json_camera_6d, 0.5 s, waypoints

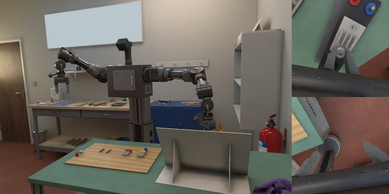R -652 -38 1692, 4 99 14, -88 -3 47, 110. L 367 251 1293, 4 99 14, -24 -12 96, 22. Base. Camera 557, -4 -99 -14
{"right": {"position": [-0.652, -0.038, 1.692], "rotation": [-0.469, 0.140, -0.872, -0.882, -0.030, 0.470], "gripper": 0.110}, "left": {"position": [0.367, 0.251, 1.293], "rotation": [-0.969, 0.068, -0.236, -0.243, -0.122, 0.962], "gripper": 0.022}, "base": [0.000, 0.000, 0.000]}

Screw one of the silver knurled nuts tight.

{"right": {"position": [-0.653, -0.038, 1.693], "rotation": [-0.469, 0.138, -0.872, -0.882, -0.030, 0.470], "gripper": 0.110}, "left": {"position": [0.367, 0.251, 1.293], "rotation": [-0.999, 0.041, -0.035, -0.041, -0.134, 0.990], "gripper": 0.034}, "base": [0.000, 0.000, 0.000]}
